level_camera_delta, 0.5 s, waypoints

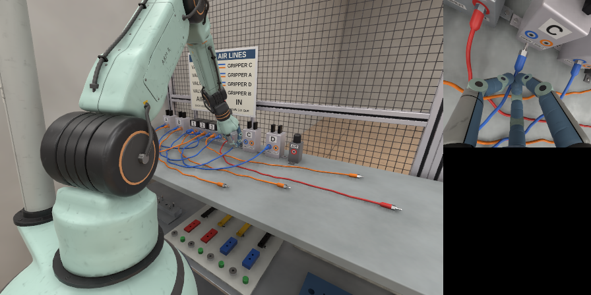R 58 302 873, 35 88 32, 73 -3 -69, 1, tips 0 -14 147, 7 1 150, -4 2 148. Base. Camera 366, -1 34 94, 100 2 0

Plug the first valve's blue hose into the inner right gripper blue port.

R511505508499502501509t500514494i477489484m519489487 B500500500
